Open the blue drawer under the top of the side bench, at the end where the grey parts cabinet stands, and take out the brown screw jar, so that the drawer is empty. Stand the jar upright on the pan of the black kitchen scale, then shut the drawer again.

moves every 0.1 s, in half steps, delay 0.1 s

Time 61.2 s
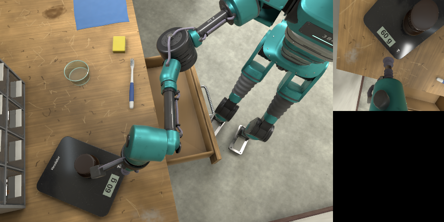C569 R485668271469594483434491575040e515640348

R600524482507482511500
R599526485507482511500
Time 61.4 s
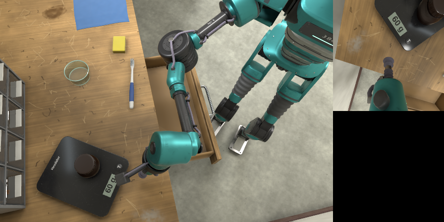C569 R496671269466593483429486569040e516643347

R599528487507480511500
R598530489505480512500
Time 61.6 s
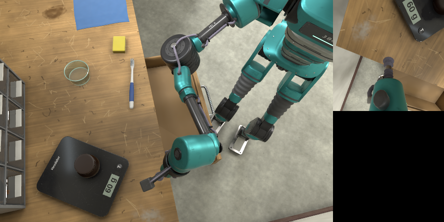C569 R504673268464592483426483565040e517645347

R597532491504482514500
R598534496502480513500
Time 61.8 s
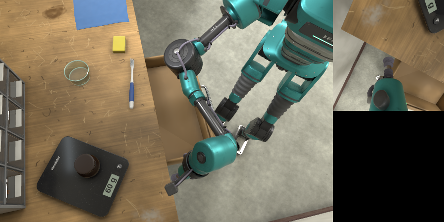C569 R515676267460590482422478559040e520648346

R596536501502480513500
R595540505501480515500
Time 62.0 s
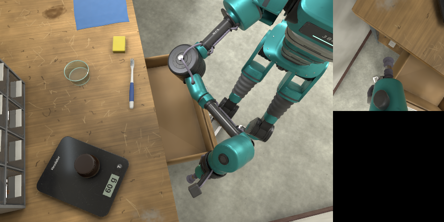C569 R529681267456587478419472551040e524653344

R592544508501478517500
R589546516498478518500
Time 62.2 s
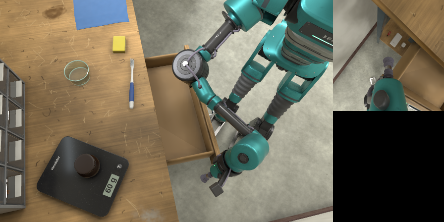C569 R540686268452584475417466544040e527656343

R586548525498478520500
R576552537497476522500
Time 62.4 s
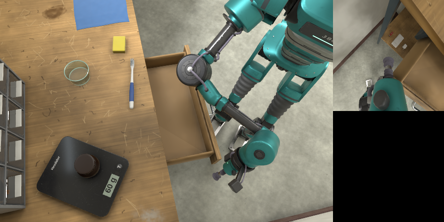C569 R549691271448580469416460537040e530660343

R565556548495474523500
R543558562494476525500
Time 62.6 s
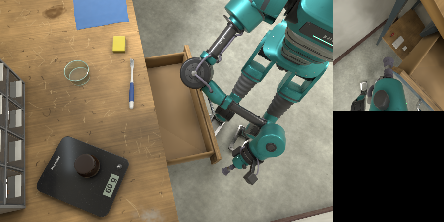C569 R555696275445576464417454532040e532662343

R522556576494478525500
R501554582496480526500
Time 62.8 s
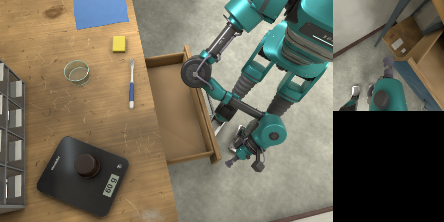C569 R560704285441567455420445524040e531666350

R483548579496482526500
R466528546497490516500
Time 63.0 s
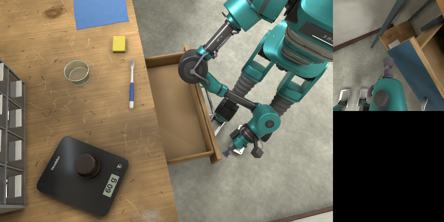C569 R558709294438560450424438519040e529668356

R451508508
R439502489
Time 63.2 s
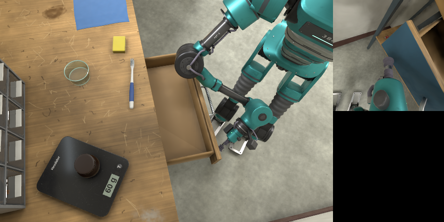C569 R553710295437558449425436519040e526666359

R429500486500500500500
R406500485
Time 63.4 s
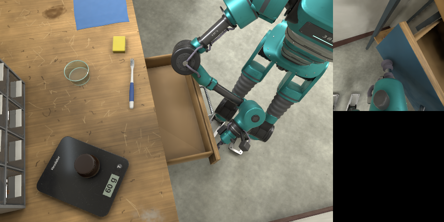C569 R546710294437558448425436519040e522663361

R388500481
R385500480
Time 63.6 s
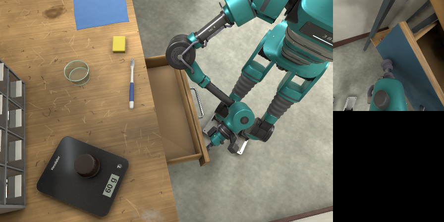C569 R538711292437558448425436519040e520661362

R383498477
R383498479e472460516
